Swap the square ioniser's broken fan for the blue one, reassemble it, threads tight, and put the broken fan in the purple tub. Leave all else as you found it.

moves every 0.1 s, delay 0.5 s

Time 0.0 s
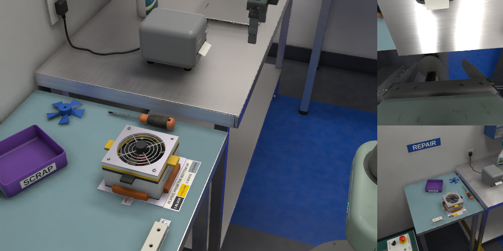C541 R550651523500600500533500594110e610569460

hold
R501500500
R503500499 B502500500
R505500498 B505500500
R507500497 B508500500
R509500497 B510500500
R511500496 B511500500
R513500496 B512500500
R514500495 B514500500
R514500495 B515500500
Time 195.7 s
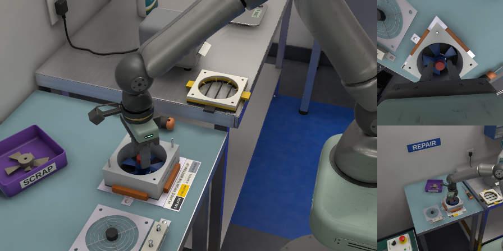C541 R477686438500600500447499585035e553585463

R500500500500446500500
R500500500500446500500e495512519
R500500500501449500500
R500500500500468500500
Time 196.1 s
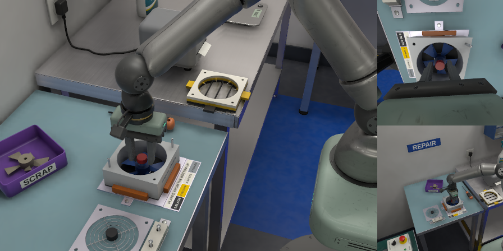C541 R477686438500600500401500517035e552588470

R500500500500492500465
R500501500500521500500
R500501499500543500500
R500501500500553500500
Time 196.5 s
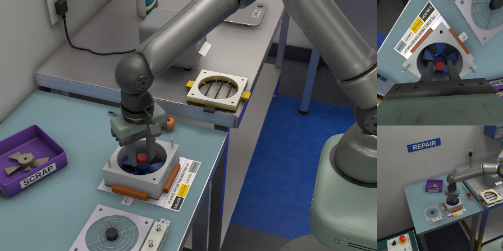C541 R477686438500600500427500432035e550593480

R500501500500555500500
R500501500500555500500
R500501499500554500500e503493486
R500501499500554500500
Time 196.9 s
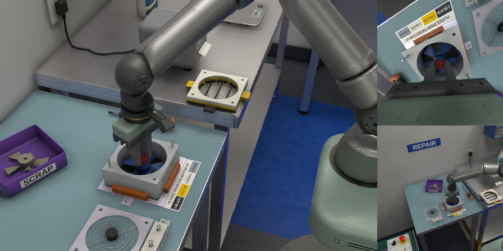C541 R477686438500600500424500435022e551592477

R500500499500555500500
R500501500500555500500
R499501500500555500500
R499500500500555500500
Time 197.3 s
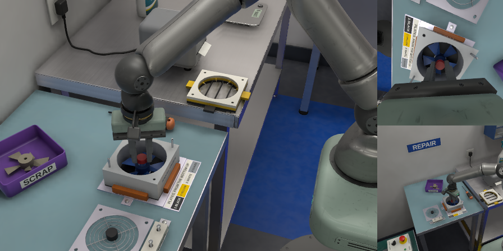C541 R477686438500600500401500512022e552588470

R499500500500554500500
R499500500500554500500
R499501500500554500500
R499500500500555500500
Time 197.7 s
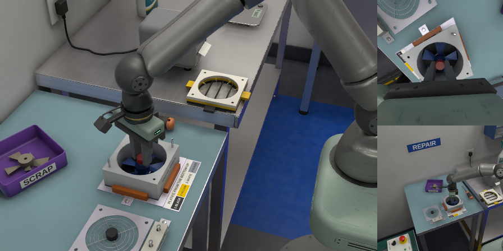C541 R477686438500600500434500575022e553586464

R499500500500555500500e502499489
R499500500500555500500
R500500500500554500500
R500500500500554500500
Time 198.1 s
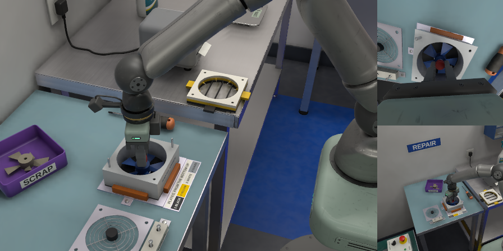C541 R477686438500600500522500598022e554583455

R500500500500554500500
R500500500500554500500
R500500500501555500500
R500500500501555500500
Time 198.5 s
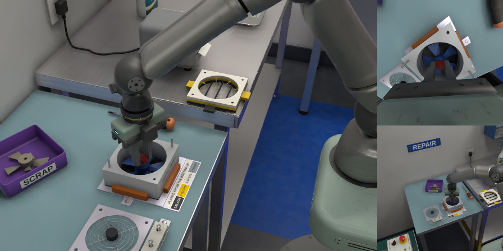C541 R477686438500600500587500549022e555583450

R500500500500550500500
R500500500500531500500
hold
hold
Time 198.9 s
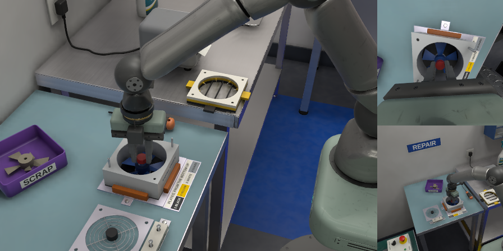C541 R477686438500600499598500479022e556583445

hold
R500500501500477500513
R500500501500454500500
R500500500500446500500e498499516
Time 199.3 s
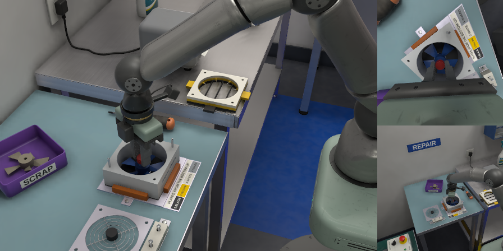C541 R477686438500600500562500421022e556583440

R500500499500446500500
R500501501500446500500
R500501500500445500500
R500500500500446500500
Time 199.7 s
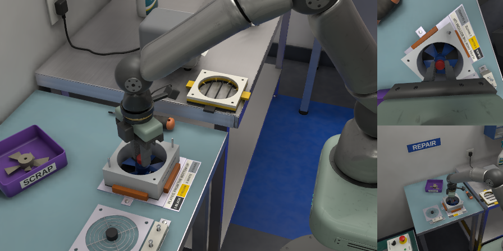C541 R477686438500600500572500430027e556583441

R500500500500446500500
R500500500500445500500
R500500500500446500500
R500500500500446500500
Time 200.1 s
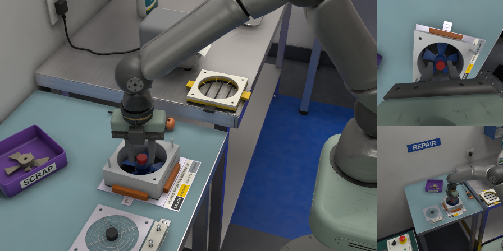C541 R477686438500600500600500506035e555583447

R500500500500446500500e498504517
R500500500500446500500
R500500500500446500500
R500500499500446500500
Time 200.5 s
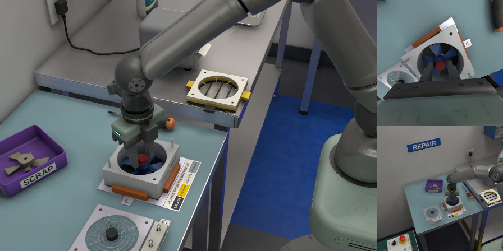C541 R477686438500600500563500578035e555583453

R500500500500446500500
R500500500500446500500
R501500500500446500500
R501500500500446500500e496508519
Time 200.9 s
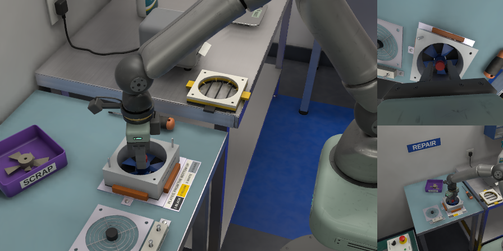C541 R477686438500600500475500597035e554585461

R500500500500446500500
R499500501500446500500
R500500500500445500500
R500501500500446500500
